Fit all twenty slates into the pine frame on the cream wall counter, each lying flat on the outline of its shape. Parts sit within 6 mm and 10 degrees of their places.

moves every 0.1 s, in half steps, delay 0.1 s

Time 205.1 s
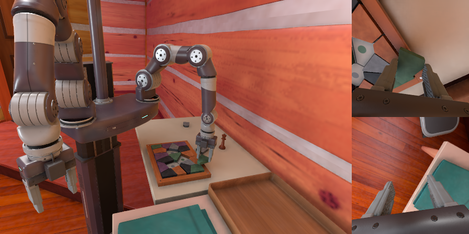C523 R435595336500600500559500581065e422482376 L541640454501600500592499461050e525515461

L422498536500492502500
Re500502500 L433502531500492502500e500498498
L448508523500494500500
L465510517500496500500
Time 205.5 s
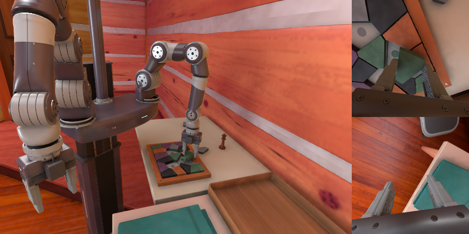C523 R434595336500600500559500581065e422482376 L524640461500600500594500467050e523514462

L480508511
L489506507
hold
hold
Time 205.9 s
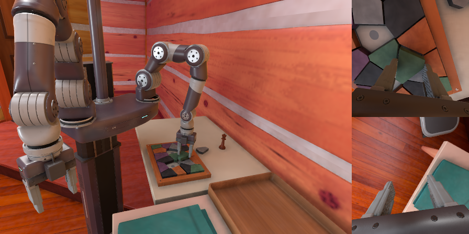C523 R435595336500600500559500581065e422482376 L519642463500600500595500468050e523516461

hold
L498500500500498500500
L496504499
L496512501
L499516502
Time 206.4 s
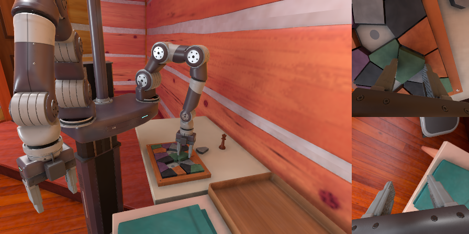C523 R435595336500600500559500581065e422482376 L519643463500600500595500469050e523517461

L499514502
L499510502
hold
L498500500
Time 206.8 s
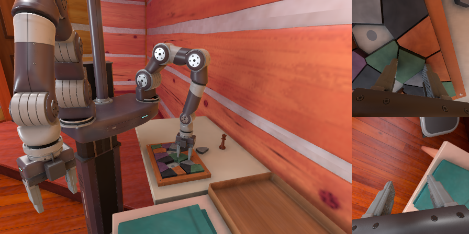C523 R435595336500600500559500581065e422482376 L519646463500600500595500469050e524520460

hold
hold
L500498502500500500510
L500498502500500500504
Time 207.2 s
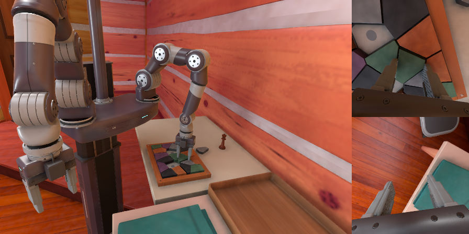C523 R435595336500600500559500581065e422482376 L519647463500600500595500469050e524521460

hold
L499490502
L499480502
L504482507500496500500
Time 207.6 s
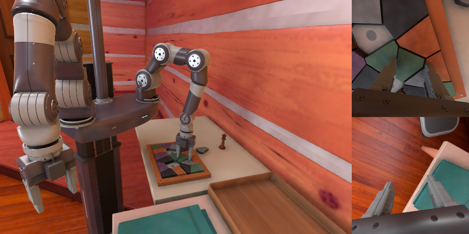C523 R435595336500600500559500581065e422482376 L519645463500600500595500469054e524518461

L514488515500488500531
L530492530500478500500
L543496543500470500500
L559500556500458500500
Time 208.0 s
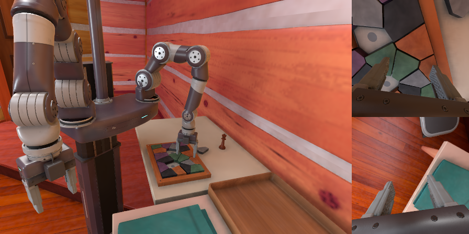C523 R434595336500600500559500581065e422482376 L522643466500600500598500478085e525517465

L570500565500450500500
L572498569500448500500
L570500569500448500500
L564508560500454498500
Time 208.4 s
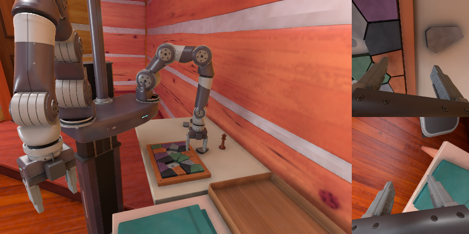C523 R435595336500600500559500581065e422482376 L537643480499600500599501513085e531517481

L553514549500462498500
L537516534501472498500
L522514521501482498500
L509508512
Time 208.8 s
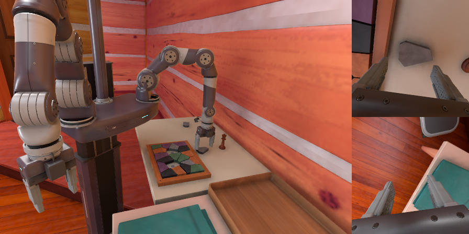C523 R435595336500600500559500581065e422482376 L549646491500600500591500542085e535521490

hold
L498498500500500500500
hold
hold
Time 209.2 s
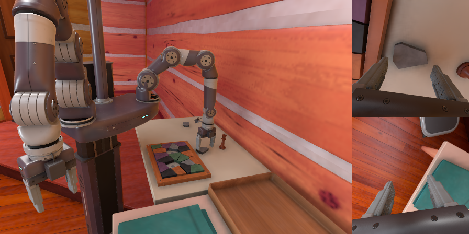C523 R435595336500600500559500581065e422482376 L550647492500600500589500545085e535522492

hold
hold
hold
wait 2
L498508500
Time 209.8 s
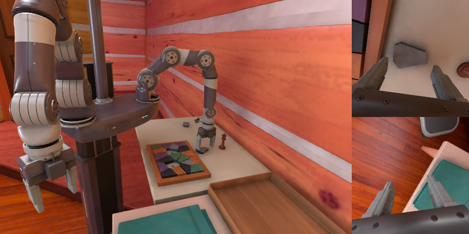C523 R435595336500600500559500581065e422482376 L550647492500600500589500545085e535522491

L498518500
L496518501
L498514500
L498508500
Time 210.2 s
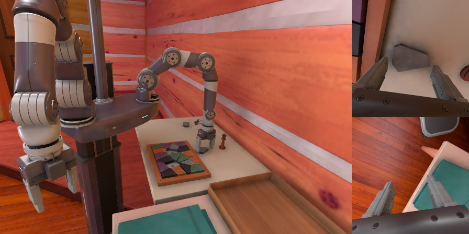C523 R435595336500600500559500581065e422482376 L550651492500600500589500545085e536525491

hold
hold
L498498500500500500481
hold
